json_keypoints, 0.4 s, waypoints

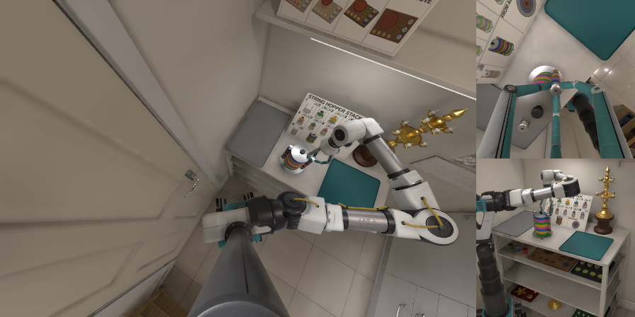R 263 -476 196, 0 0 -100, -83 56 0, 21, tips 0 -16 198, 15 9 199, -14 10 198. Base. Camera 42 -21 1024, 33 -5 -94, -17 -99 -1
{"arm": {"points": [263.1, -476.4, 316.2, 279.5, -487.7, 196.1, 245.8, -465.0, 196.3], "thumb": [0.0, -15.8, 198.5], "index": [14.7, 8.7, 199.1], "middle": [-14.3, 9.6, 198.4]}, "base": [0.0, 0.0, 0.000]}

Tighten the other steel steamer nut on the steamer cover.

{"arm": {"points": [263.1, -476.2, 317.4, 271.5, -485.7, 197.4, 255.8, -466.3, 197.4], "thumb": [0.0, -0.3, 193.5], "index": [-8.3, -2.3, 189.1], "middle": [5.8, -5.5, 189.3]}, "base": [-0.1, 0.0, 0.000]}
